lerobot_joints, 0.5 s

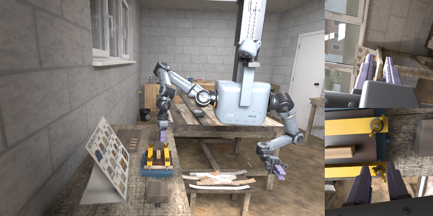R joints 26 125 -36 135 -64 18 14, 249 -485 144, 0 -1 -100, -96 -29 0, 28. L joints -29 35 -54 128 61 8 -87, 327 172 19, 100 0 -1, -1 -1 -100, 20. Torso joints 318. Base. Camera 1318 -353 597, -96 -12 -24, -13 99 3
{"right_j1.pos": 26.5, "right_j2.pos": 125.4, "right_j3.pos": -35.7, "right_j4.pos": 135.2, "right_j5.pos": -64.2, "right_j6.pos": 18.3, "right_j7.pos": 13.9, "right_grip.pos": 30, "left_j1.pos": -29.3, "left_j2.pos": 34.8, "left_j3.pos": -54.1, "left_j4.pos": 127.5, "left_j5.pos": 61.3, "left_j6.pos": 7.7, "left_j7.pos": -86.9, "left_grip.pos": 21, "t1.pos": 317.6, "forward.pos": 0.0, "left.pos": 0.0, "turn_left.pos": 0.0}

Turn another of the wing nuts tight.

{"right_j1.pos": 24.7, "right_j2.pos": 124.4, "right_j3.pos": -35.4, "right_j4.pos": 139.1, "right_j5.pos": -62.1, "right_j6.pos": 15.1, "right_j7.pos": -11.3, "right_grip.pos": 30, "left_j1.pos": -29.3, "left_j2.pos": 34.8, "left_j3.pos": -54.1, "left_j4.pos": 127.6, "left_j5.pos": 61.3, "left_j6.pos": 7.7, "left_j7.pos": -86.9, "left_grip.pos": 21, "t1.pos": 317.6, "forward.pos": -0.1, "left.pos": 0.0, "turn_left.pos": 0.0}
